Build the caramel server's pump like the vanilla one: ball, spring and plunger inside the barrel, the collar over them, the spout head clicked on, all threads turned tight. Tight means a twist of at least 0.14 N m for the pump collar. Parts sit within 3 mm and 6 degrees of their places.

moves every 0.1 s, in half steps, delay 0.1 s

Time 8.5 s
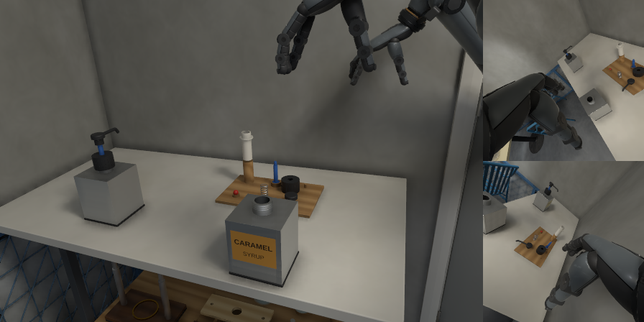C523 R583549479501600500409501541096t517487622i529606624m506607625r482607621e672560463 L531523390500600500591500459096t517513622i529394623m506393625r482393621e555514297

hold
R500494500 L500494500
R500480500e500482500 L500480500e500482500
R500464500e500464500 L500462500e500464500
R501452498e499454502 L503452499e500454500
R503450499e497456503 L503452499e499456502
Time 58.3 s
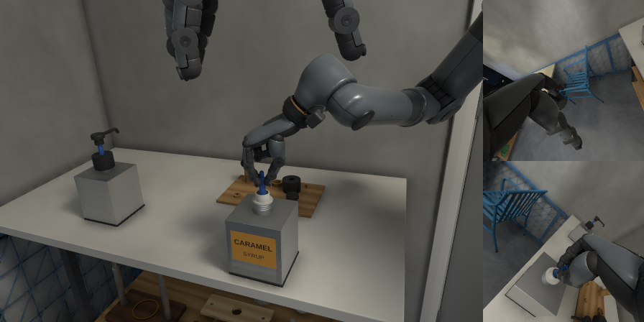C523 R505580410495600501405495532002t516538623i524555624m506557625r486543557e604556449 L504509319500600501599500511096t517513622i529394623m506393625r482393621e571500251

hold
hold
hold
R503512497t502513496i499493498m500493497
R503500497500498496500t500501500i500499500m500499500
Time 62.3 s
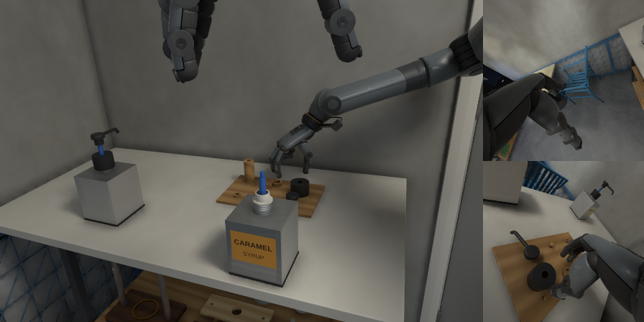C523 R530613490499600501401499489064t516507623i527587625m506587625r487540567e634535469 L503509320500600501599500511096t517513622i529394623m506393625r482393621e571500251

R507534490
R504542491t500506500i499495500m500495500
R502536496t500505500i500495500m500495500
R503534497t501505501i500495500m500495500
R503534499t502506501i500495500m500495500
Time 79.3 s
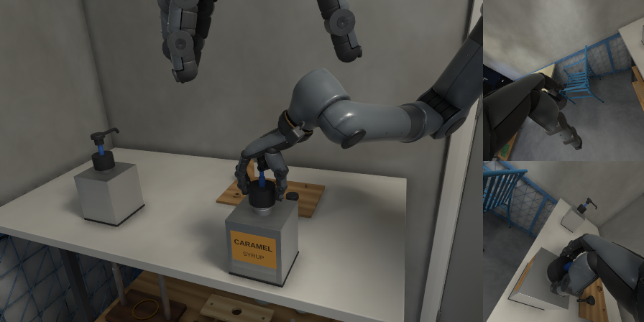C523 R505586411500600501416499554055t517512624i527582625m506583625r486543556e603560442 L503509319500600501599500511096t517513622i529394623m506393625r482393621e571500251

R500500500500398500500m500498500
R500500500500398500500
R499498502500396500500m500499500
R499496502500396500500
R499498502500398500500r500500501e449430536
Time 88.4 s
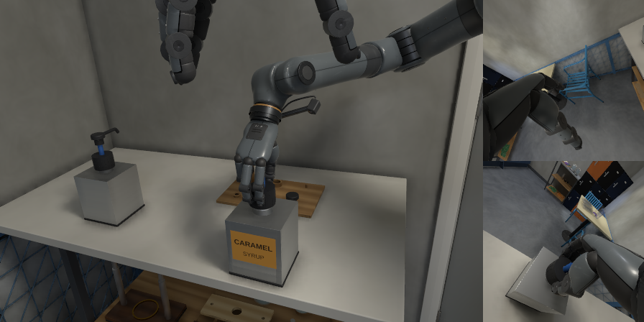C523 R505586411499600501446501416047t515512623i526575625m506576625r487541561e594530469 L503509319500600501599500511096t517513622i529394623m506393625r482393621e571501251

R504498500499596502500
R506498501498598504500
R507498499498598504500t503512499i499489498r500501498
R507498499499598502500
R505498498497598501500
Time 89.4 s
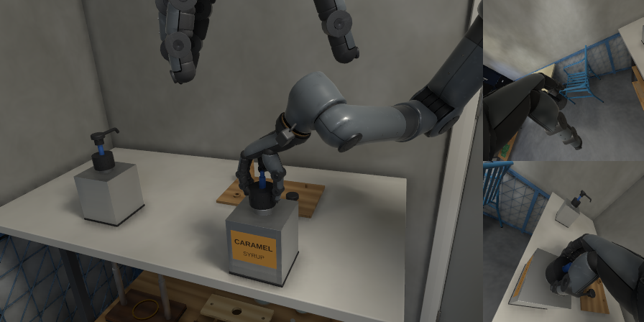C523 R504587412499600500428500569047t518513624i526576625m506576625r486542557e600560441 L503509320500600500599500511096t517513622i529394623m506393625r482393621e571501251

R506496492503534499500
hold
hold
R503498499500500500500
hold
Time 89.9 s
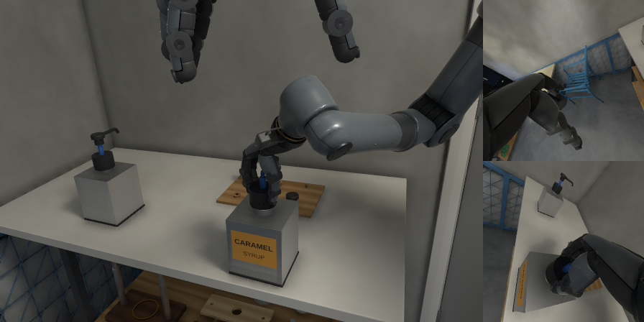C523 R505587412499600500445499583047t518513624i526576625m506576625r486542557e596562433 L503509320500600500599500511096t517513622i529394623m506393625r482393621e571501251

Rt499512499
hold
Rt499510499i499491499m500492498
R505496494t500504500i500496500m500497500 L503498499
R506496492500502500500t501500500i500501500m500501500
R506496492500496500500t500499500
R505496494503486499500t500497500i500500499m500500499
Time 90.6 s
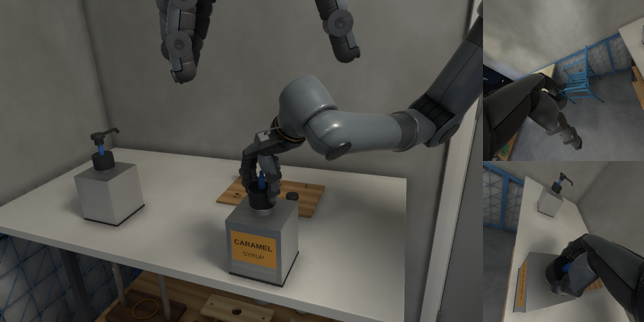C523 R504587412499600500446499584049t518513624i526578625m506577625r486542557e596562432 L503509320500600501599500511096t517513622i529394623m506393625r482393621e571501251

R504498495503464499500t500496500i500500499m500500499
R502498496503440499500t500496500i500501500m500501500
R502500496501418498500t500499500m500501500
R501500498501408498500e540462586
R501500498502404501500
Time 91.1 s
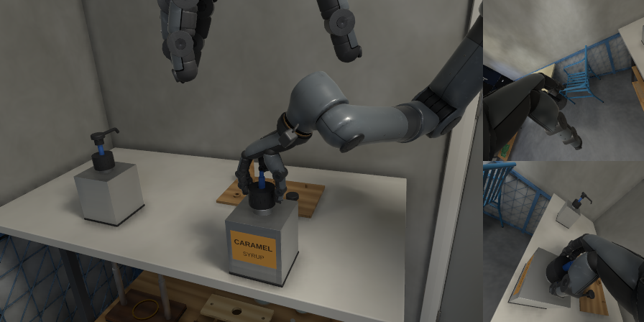C523 R505587411499600501416499555056t518509624i527582625m506581625r486542557e602559443 L503509319500600501599500511096t517513622i529394623m506393625r482393621e571501251

R500500500502402501500m500499499
R500500500501402498500
R500498500501402498500m500498499
R502500501501402498500 L500500500
R499500502500404500500
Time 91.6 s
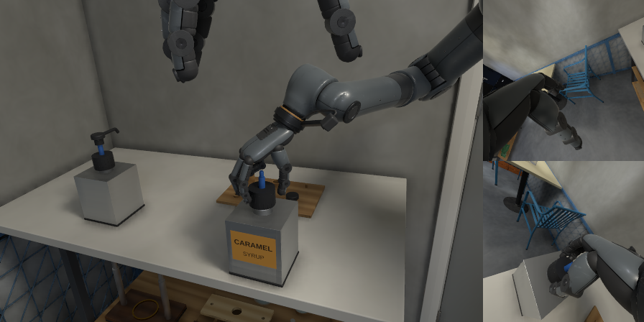C523 R505587411499600502405500468056t518509624i527582625m506582624r486542557e606543464 L503509319500600501599500511096t517513622i529394623m506393625r482393621e571501251

R498500504500404500500e450434528
R498500504501402498500
R499500502501402498500m500500501
R498498499501402498500
R499498497502402496500i500501500m500501501r500500501
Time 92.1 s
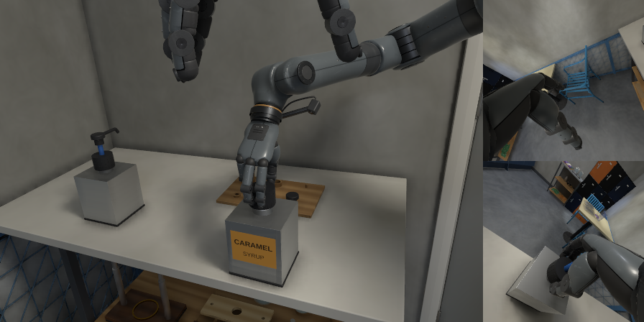C523 R505587411498600501465501406055t518509624i527582625m506580624r486542557e592528469 L503509320500600501599500511096t517513622i529394623m506393625r482393621e571501251

R501498498503402497500t499501500m500502500r500499505
R500498500503414499500r500499505
R500498500502432496500r500499505
R500498500502460496500r500499504
R501498498501484498500
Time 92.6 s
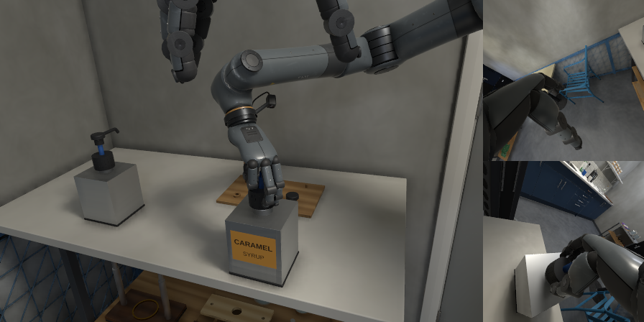C523 R505586411498600500543501410056t518510624i527582625m506582625r487541562e575528459 L503509319500600501599500511096t517513622i529394623m506393625r482393621e571501251

R503500499t499501500
hold
Rt499501500i500499500m500498500r500500502
Ri500495500m500495500
R500500500500502500500m500495500
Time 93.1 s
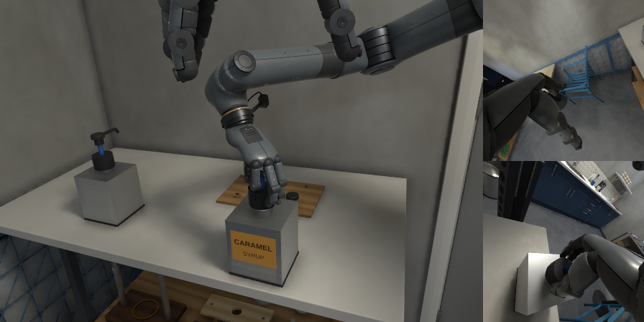C523 R505586411499600500549501413056t517509624i527582625m506581625r487540566e573528457 L503509320500600501599500511096t517513622i529394623m506393625r482393621e571501251

R500500500500504500500i500495500m500495500
R500500500500504500500i499494500m500494500
R500500500500506500500i499494500m500494500
R500500500500512500500t500503500i500499500m500499500
R499500502500534500500t501508500i500498499m500498499r500500499
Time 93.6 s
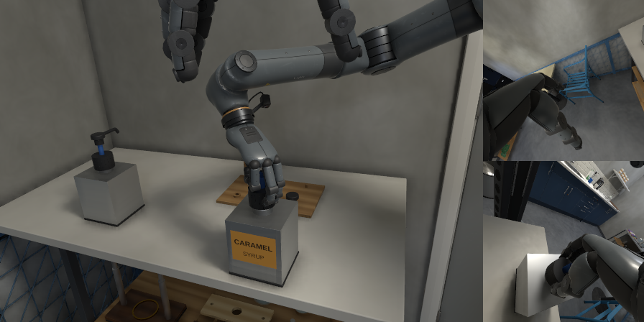C523 R505586411499600500545501411050t516509624i526575625m506575625r487541567e573528458 L503509319500600501599500511096t517513622i529394623m506393625r482393621e571501251

R499500502499558502500t501514499i500496499m500496498r500500497
R501500503499580502500t501515499i500494499m500494498
R502500501497590501500t501515499i499492499m500492498r500500497
R502500501497596501500i499491499r500500497
R502500501497596501500r500500497
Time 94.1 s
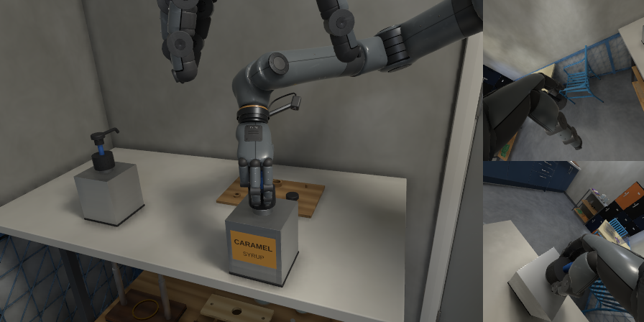C523 R505587411499600501483501402047t515512624i526576625m506576625r487541563e586529466 L503509320500600501599500511096t517513622i529394623m506393625r482393621e571501251

R502500501497596503500t503513499m500491498r500500497
R502500501498598504500e560524508
R504498500499598502500r500501497
R504498500497596501500
R504498500497596503500
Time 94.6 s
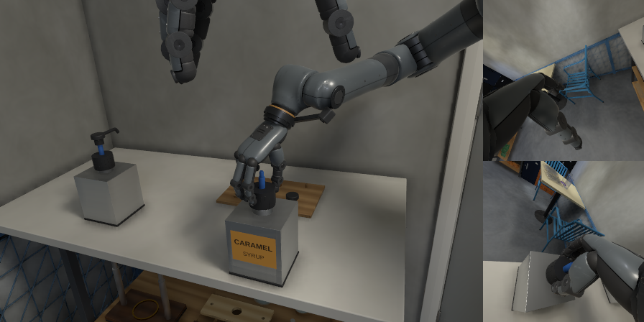C523 R505587411500600501413500451047t516513624i526576625m506577625r487541559e601533470 L503509320500600501599500511096t517513622i529394623m506393625r482393621e571501251

R504498500499598502500r500501498
R505498498499598502500
R505498498499598502500
R505498498499598502500
R506498496500596500500
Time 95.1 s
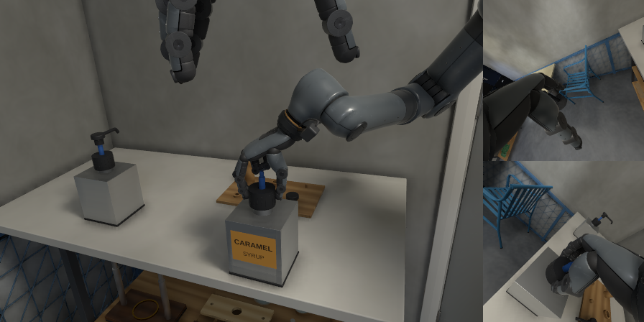C523 R504587412499600500407499538047t517513624i526577625m506576625r486542556e604553453 L503509320500600501599500511096t517513622i529394623m506393625r482393621e571501251

R507498494500584500500
R505498494501566498500 L503498497
R505496494501540498500
R506496492503516499500
hold
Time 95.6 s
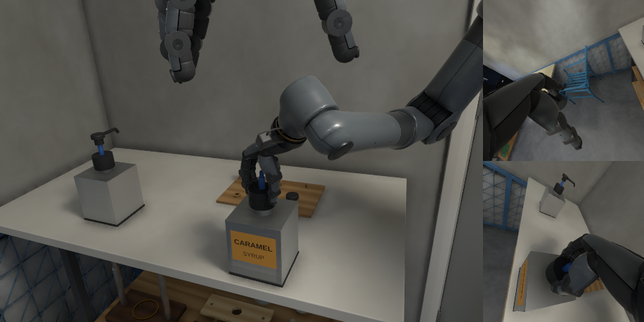C523 R504587412499600500444500583047t517513624i526577625m506577625r486542556e595561435 L503509320500600500599500511096t517513622i529394623m506393625r482393621e571501251

hold
R503498497500500500500
hold
hold
hold
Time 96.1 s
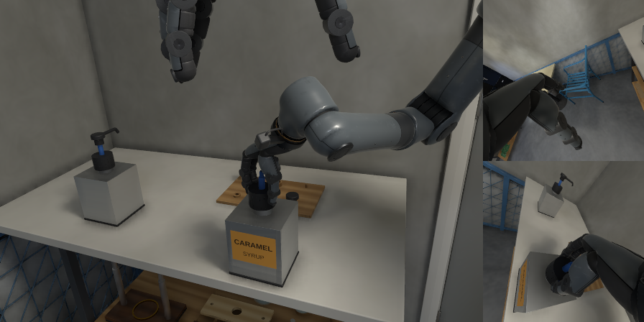C523 R504587412498600500445499583047t517513624i526577625m506576625r486542556e595561434 L503509320500600501599500511096t517513622i529394623m506393625r482393621e571501251

Rt500511499
Rt500505500i500495500m500495499
R505496494501500498500t500499500i500501500m500501500
R505496494501496498500 L503500499
R504498495501484498500t500498500i500501500m500501500
R503498497503458499500t500497500i500501500m500501500
R502498496503434499500t500496500i500502500m500502500
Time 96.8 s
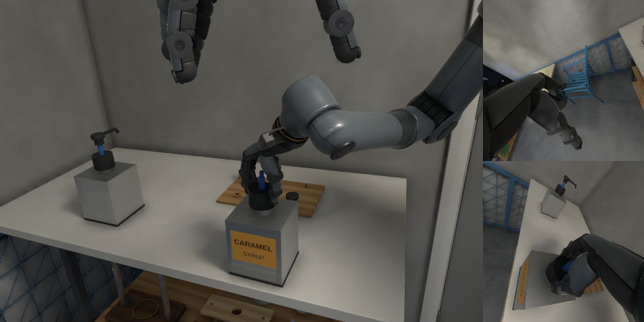C523 R505587412499600500438499578052t517512624i527581626m506580626r486542556e596561435 L503509319500600501599500511096t517513622i529394623m506393625r482393621e571501251

R501500498503418499500i500502499m500503499e540468577
R500500500500408500500t500499500
R501500503501402498500i500501500
R501500503503402499500t500501500i500502500m500501500r500499504
R499500502502402501500t500502500i500501500r500498506
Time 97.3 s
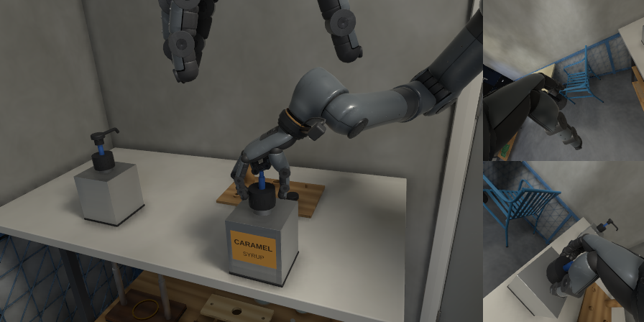C523 R505587411500600501400500509058t517509624i527583625m506583625r486542556e605552454 L503509320500600501599500511096t517513622i529394623m506393625r482393621e571501251

R500500500500402500500i500499500r500498508
R499500502501402498500
R499500502501402498500m500499500r500500504
R497500501501404498500e444438521
R497500501501404498500
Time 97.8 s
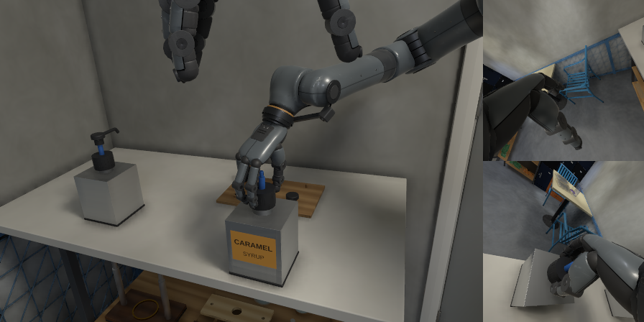C523 R505587411499600502431500428056t517510624i527582625m506583625r487540565e600531470 L503509320500600501599500511096t517513622i529394623m506393625r482393621e571501251

R498500499501402498500r500500501
R498498499501402498500
R501498498501400498500 L501500498
R501498498502402496500
R500498500502418496500
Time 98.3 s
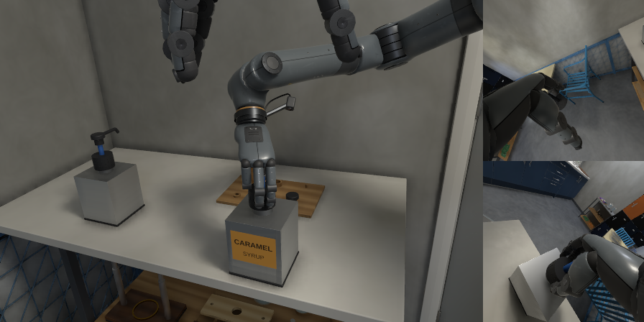C523 R505587411498600501513501401056t517511624i527582625m506582625r487540567e583527465 L503509319500600501599500511096t517513622i529394623m506393625r482393621e571501251

R498498499501436498500
R501498498503464499500
hold
R502500501 L501498503
hold
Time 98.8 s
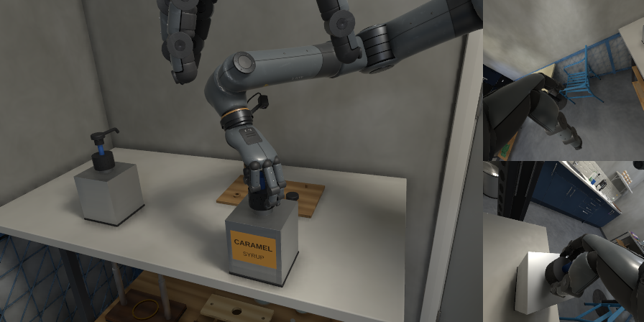C523 R505587411498600501549502413056t517510624i527582625m506582625r487540567e573527458 L503509319500600501599500511096t517513622i529394623m506393625r482393621e571501251

Rt499500500i500498500m500497500
Ri500496500m500494500
R500500500500502500500i500495500
Ri500495500m500494500 L501500498
R500498500500504500500i499494500m500494500
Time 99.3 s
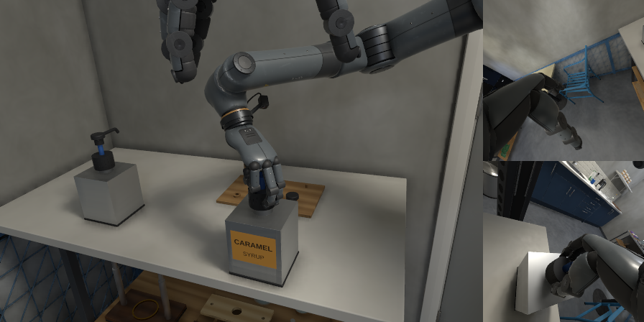C523 R505587411498600501548502412051t516510624i526578625m506577625r487540567e573528458 L503509319500600501599500511096t517513622i529394623m506393625r482393621e571501251

R500498500500508500500t501500500i499494500m500499500
R500500500500516500500t501504500i500498500m500498499
R501500503499538502500t501510499i500497499m500496498r500500498 L501500503
R500500504497564501500t501515499i500495499m500493498r500500497
R501500503497582501500i500494499
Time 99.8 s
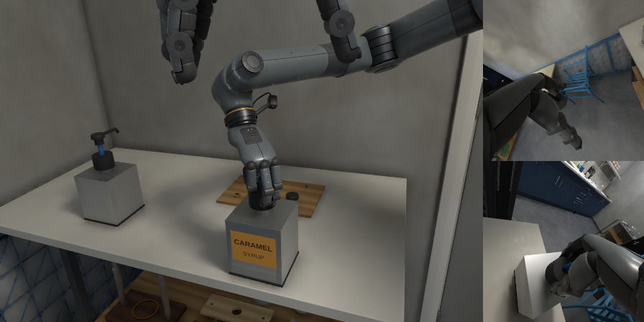C523 R505587411498600501528502404048t516511624i526576625m506576625r487540566e576528460 L503509319500600501599500511096t517513622i529394623m506393625r482393621e571501251

R501500503497592501500t501514499i499491499m500491498r500500497 L502498501
R501500503497596501500r500500497
R501498503497598501500r500500497
R502498501497598501500i499491498r500500497
R502498501497596503500
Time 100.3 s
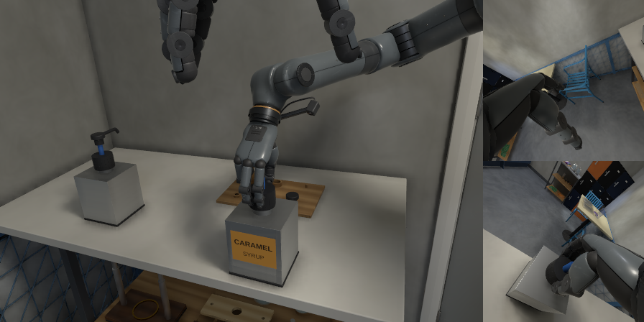C523 R505587411500600502446501416047t516513624i526576625m506576625r487540561e593527470 L503509319500600501599500511096t517513622i529394623m506393625r482393621e571501251

R504498502497596503500r500501497e553556485
R504498500498598504500
R504498500499598502500
R503498499499598502500m500490497r500501499
R503498499498598504500
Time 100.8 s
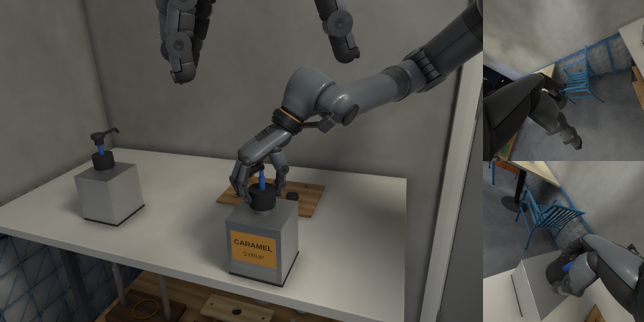C523 R505588411500600501401500488047t515513624i526577625m506576625r487541558e604541465 L503509320500600501599500511096t517513622i529394623m506393625r482393621e571501251

R504496500498598504500
R503496497499598502500e465554418 L503498499
R504496495500596500500
R504496495500582500500
R504496495500562500500
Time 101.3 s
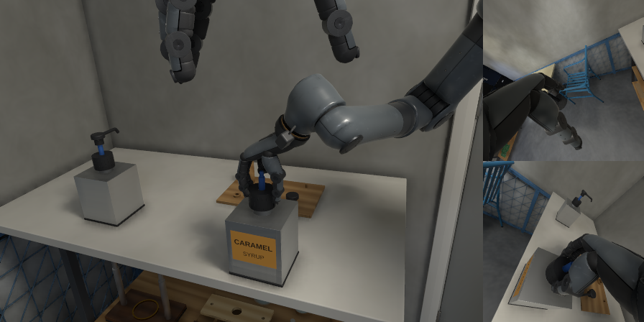C523 R504588412500600500427500569047t516513624i526576625m506576625r487542557e599557444 L503509320500600500599500511096t517513622i529394623m506393625r482393621e571501251

R505496494502534501500
R505496494502512501500
Rt503512498r500501499
hold
R503498499500500500500
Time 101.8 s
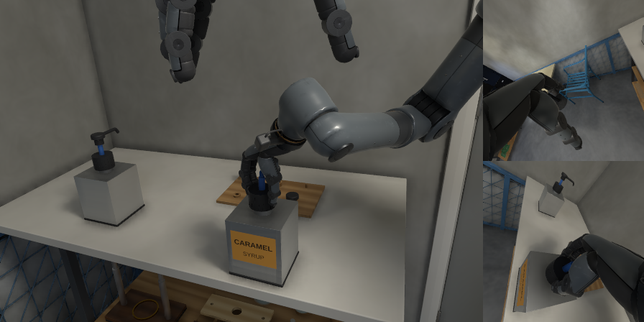C523 R504588412499600500444499583047t517513623i526577625m506576625r486543556e594560436 L503509320500600500599500511096t517513622i529394623m506393625r482393621e571501251

hold
hold
hold
R501498498
hold
R501498498t500513499
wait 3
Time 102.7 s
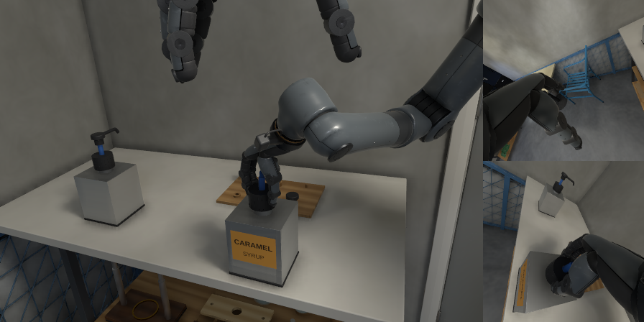C523 R504588412499600500444500583047t517512623i526576625m506575625r486543556e594560436 L503509319500600501599500511096t517513622i529394623m506393625r482393621e571501251

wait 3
R503498497t500507500i500495500m500495499
R505496494t500501500i500499500m500499500
R505496494502496501500t500499500i500501500m500501500
R504496495502484501500t500498500i500501500m500501500
R503496497500460500500t500497500i500501500m500501500
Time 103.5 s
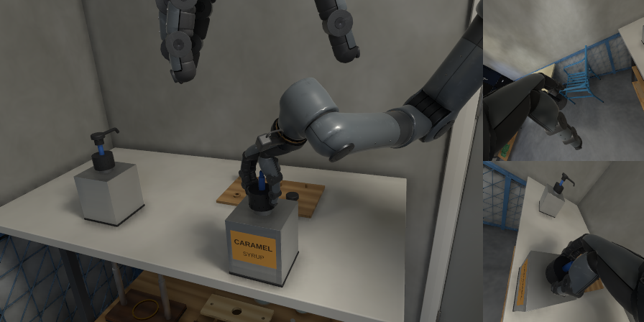C523 R505588412499600501442499582050t517512623i526579625m506578625r486543556e595560436 L503509320500600501599500511096t517513622i529394623m506393625r482393621e571501251

R501496498500434500500t500496500i500501500m500501500
R500498500502416501500i500501499m500501499e539466579
R500500500503408499500t500499500i500501499m500501499
R502500501503404499500
R500500500500402500500t500501500
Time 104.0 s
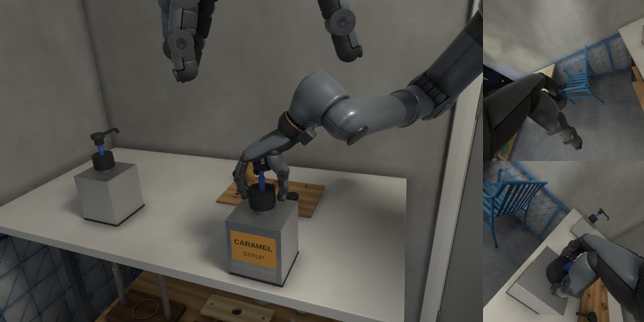C523 R505588411500600501404499527056t516508623i527581624m506581625r486543556e602554452 L503509319500600501599500511096t517513622i529394623m506393625r482393621e571501251

R499500502500402500500e505422575
R499500502500402500500i500501500m500501500r500499502
R499498502500404500500t500501500m500502500r500498504
R499500502501404498500m500501500r500499505e457416537
R498500504503404499500t500501500r500499505
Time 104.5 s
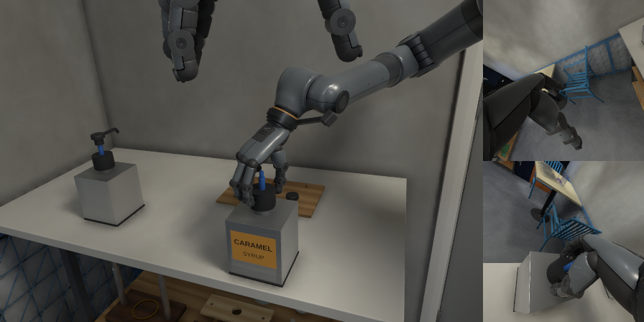C523 R505588411499600501419500441056t517509623i527582624m506582625r487542559e602533470 L503509320500600501599500511096t517513622i529394623m506393625r482393621e571501251

R497498503501402498500t500501500r500499505e443470494
R499498502501402498500t500501500r500499505
R501498498501402498500
R501500498501402498500t500501500r500500502
R501498498502404496500
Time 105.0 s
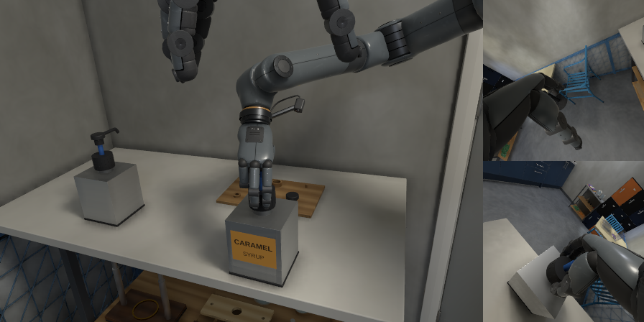C523 R505588412498600501495501400056t517510623i527582624m506583625r487540566e587526468 L503509319500600501599500511096t517513622i529394623m506393625r482393621e571501251

R499498497502418496500
R499498497502438496500
R502498501501464498500
R502498501
hold
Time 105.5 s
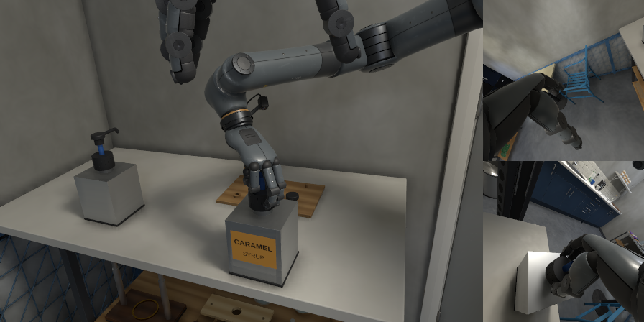C523 R505587412498600500549501413055t517511623i527582624m506582625r487540566e572527458 L503509319500600501599500511096t517513622i529394623m506393625r482393621e571501251

hold
Rt500503500i500497500m500497500
R500500500500504500500t500505500i499495500m500495500
Rt500505500i499495500m500495500
R502500501500504500500t500499500i500495500m500495500
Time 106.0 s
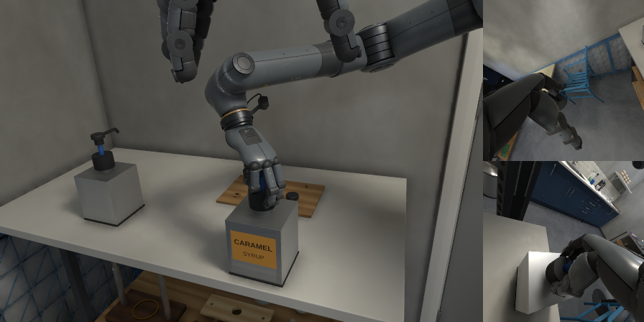C523 R505587412498600500548501412050t517512623i526579624m506579625r487540566e572527458 L503509319500600501599500511096t517513622i529394623m506393625r482393621e571501251

R500500500500508500500t500502500i500499500m500499500
R500500500500516500500t501508500i500498500m500497499r500500499
R500500500500538500500t501514499i500496500m500496499r500500497
R500500500500564500500t501515498i500495499m500494498
R500500500499588502500t501515498i499493499m500493498r500500497
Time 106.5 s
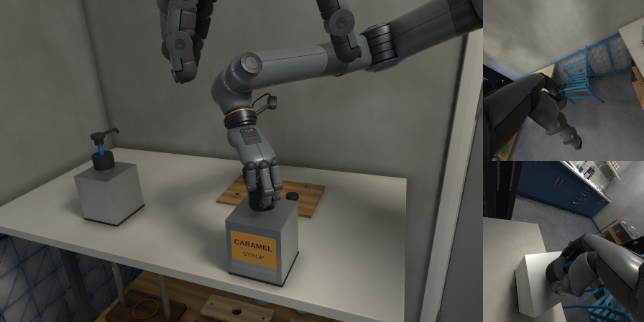C523 R505587412499600501528501404048t516513624i526577625m506578625r487540565e576527460 L503509319500600501599500511096t517513622i529394623m506393625r482393621e571501251

R502500501497598503500r500500497e575486552
R502500501497586503500
R500500500497568501500t502513499r500500497
R500498500497558501500
R500498500499556502500r500501497
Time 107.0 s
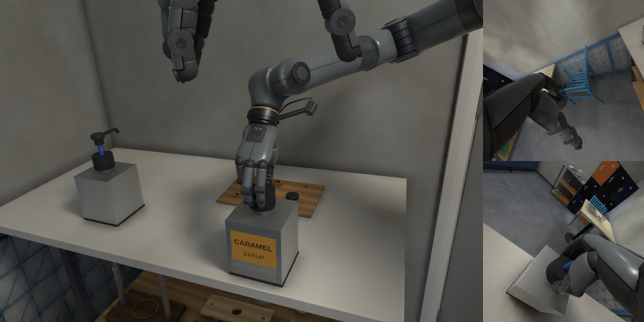C523 R505588412499600501455501411047t516514623i526578624m506578624r487541560e591525471 L503509319500600501599500511096t517513622i529394623m506393625r482393621e571501251

R500498500499556502500
R501498498497556501500
R501498498497558501500r500501498
R501498498497558501500
R500498500497558501500
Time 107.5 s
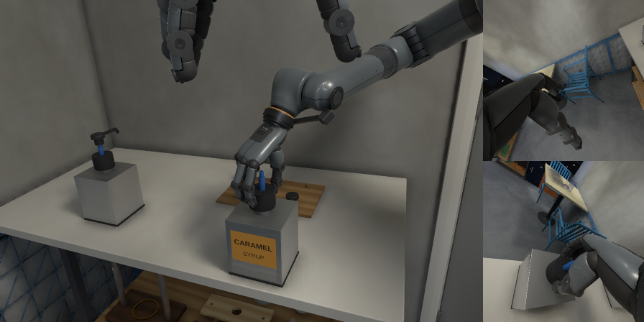C523 R505588412499600501417500445047t516514624i526578624m506578624r487542557e600528472 L503509320500600501599500511096t517513622i529394623m506393625r482393621e571501251

R500496500499558502500
R500496500499558502500
R500498500499556502500
R500498500499556502500
R501498498499556502500
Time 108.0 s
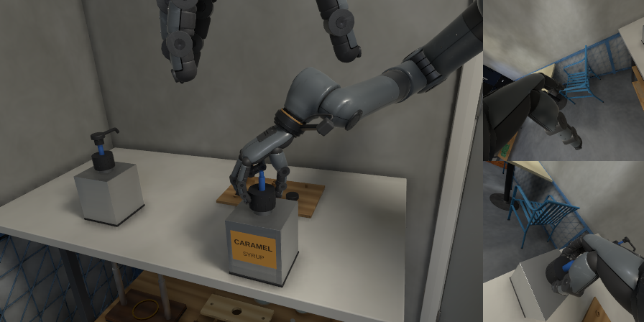C523 R505588412500600500400500494047t516514624i526578624m506578624r486542556e604541465 L503509319500600501599500511096t517513622i529394623m506393625r482393621e571501251

R501498498499556502500
R501498498499556502500t503513498r500501500
R501496498500556500500
R501498498500556500500
R501498498500556500500e472524454
